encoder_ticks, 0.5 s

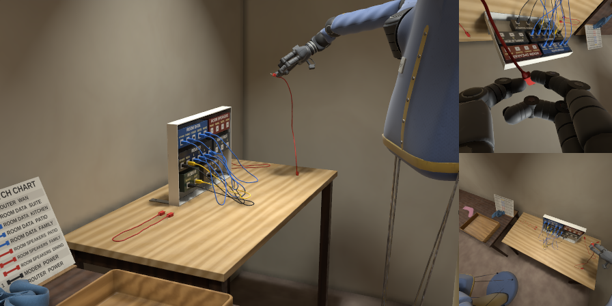R joints 67 116 -87 65 -26 60 6, 361 -1128 1328, 82 21 -54, 8 88 46, 0, tips 0 -27 167, 15 0 171, -15 -25 119. Torso joints 917. Base. Camera 655 1443 1573, -3 -97 -23, -100 3 0
2809,3364,1061,2792,1752,2733,2118,0,0,-27,167,15,0,171,-15,-25,119,917,0,0,2048

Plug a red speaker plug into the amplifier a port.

2884,3353,969,2924,1774,2497,2192,0,0,-14,162,15,-23,155,-15,-25,119,917,0,0,2048
